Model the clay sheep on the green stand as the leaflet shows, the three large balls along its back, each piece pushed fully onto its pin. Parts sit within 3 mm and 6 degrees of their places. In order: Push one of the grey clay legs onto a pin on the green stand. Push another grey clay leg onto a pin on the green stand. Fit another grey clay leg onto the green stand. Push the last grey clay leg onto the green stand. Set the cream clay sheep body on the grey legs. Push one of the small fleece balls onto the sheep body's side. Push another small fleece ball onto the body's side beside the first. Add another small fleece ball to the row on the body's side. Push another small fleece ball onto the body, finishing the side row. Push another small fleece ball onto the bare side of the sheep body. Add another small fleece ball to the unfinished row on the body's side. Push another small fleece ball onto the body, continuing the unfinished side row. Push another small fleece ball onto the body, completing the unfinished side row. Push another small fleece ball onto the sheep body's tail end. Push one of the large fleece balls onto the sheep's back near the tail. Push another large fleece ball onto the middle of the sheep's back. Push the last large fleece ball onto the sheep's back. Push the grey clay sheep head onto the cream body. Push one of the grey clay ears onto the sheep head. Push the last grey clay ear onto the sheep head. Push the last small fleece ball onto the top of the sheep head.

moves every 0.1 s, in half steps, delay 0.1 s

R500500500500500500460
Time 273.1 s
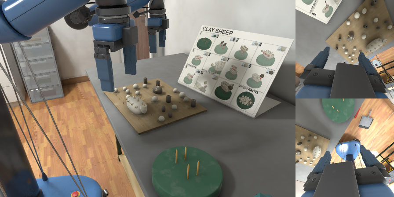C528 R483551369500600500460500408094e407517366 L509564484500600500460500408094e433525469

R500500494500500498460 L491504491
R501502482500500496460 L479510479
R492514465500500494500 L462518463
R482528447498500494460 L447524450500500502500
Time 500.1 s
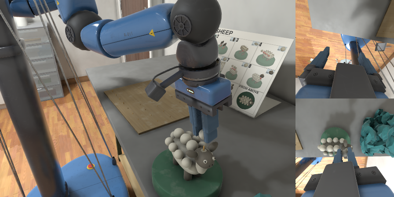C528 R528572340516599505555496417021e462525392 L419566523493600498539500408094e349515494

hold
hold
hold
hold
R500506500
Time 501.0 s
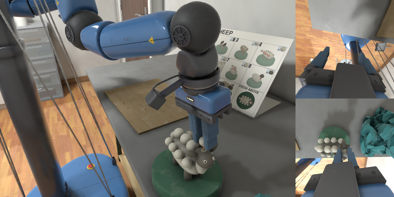C528 R528575340517599505555495417021e461526392 L419566523493600498539500408094e349515494

R497512500
R497512500
R500510500
R500506500
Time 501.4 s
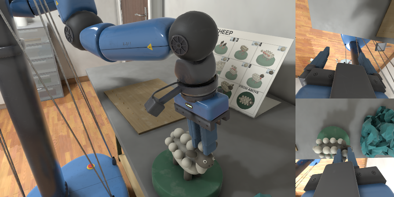C528 R528578340517598504555494417021e461526392 L419566523493600498539500408094e349515494

hold
hold
hold
R500506500501500502510
R500506500501500502507
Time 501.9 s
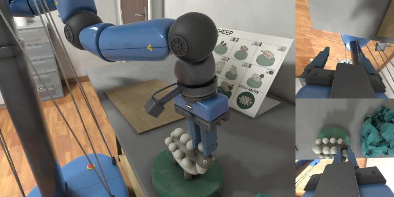C528 R528578340517598504555494417021e461526392 L418567523494600498539500408094e349515494

hold
hold
hold
hold
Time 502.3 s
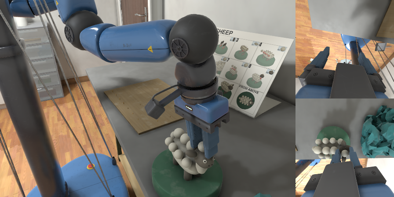C528 R528579339516599505555495417028e461526392 L419566523493600498539500408094e349515494

hold
hold
hold
R500480500500500500540
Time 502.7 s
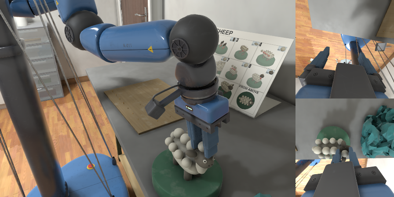C528 R528578340516599505555495417028e461526392 L419566523493600498539500408094e349515494

R503460503500500500540
R509442508500500500540
R515434511500500500540
R519434513500500500540
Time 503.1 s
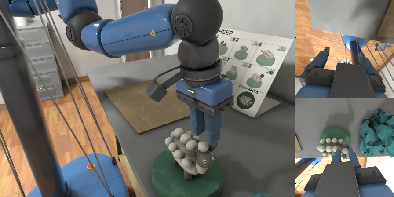C528 R530567341517599505555495417040e463525392 L419566523493600498539500408094e349515494

R520442515500500500540
R517454512500500500540
R514468507
R507484502
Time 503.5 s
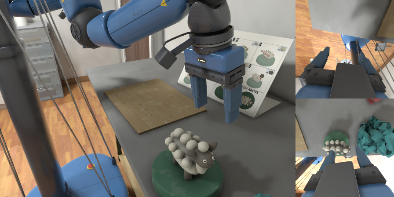C528 R534556344517599504555494416068e466524390 L419566523493600498539500408094e349515494

R501494502
hold
hold
hold
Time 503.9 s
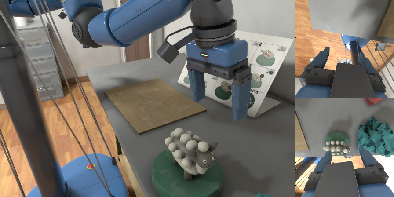C528 R534556344517599504555494416094e466523390 L419566523493600498539500408094e349515494

hold
hold
hold
hold
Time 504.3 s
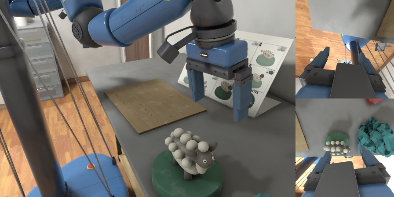C528 R534556344517599504555495416094e466523390 L419566523493600498539500408094e349515494

hold
hold
hold
hold
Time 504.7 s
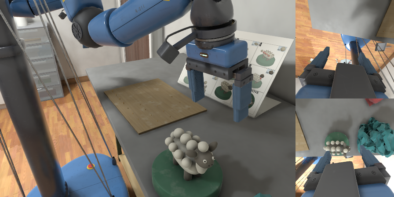C528 R534556344517599504555495416094e466523390 L419566523493600498539500408094e349515494

done
